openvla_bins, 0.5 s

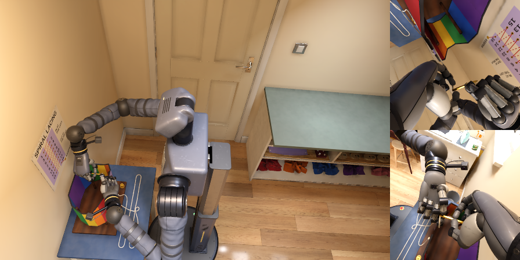R -457 207 1310, 22 52 82, -7 85 -52, 0, tips 18 37 106, 19 52 108, 7 44 68, -10 42 60, -22 40 54. L -430 196 1314, -31 -94 13, 20 -20 -96, 6, tips 17 -32 106, 18 -62 108, 7 -43 74, -10 -40 66, -22 -39 59. Base. Camera 1600, 7 -61 -79

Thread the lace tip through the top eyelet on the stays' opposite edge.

128 128 128 128 128 128 0 128 128 128 128 128 128 128 128 128 128 128 128 128 128 128 128 128 128 128 128 128 0 128 125 128 129 132 128 128 128 128 128 128 128 128 128 128 128 128 128
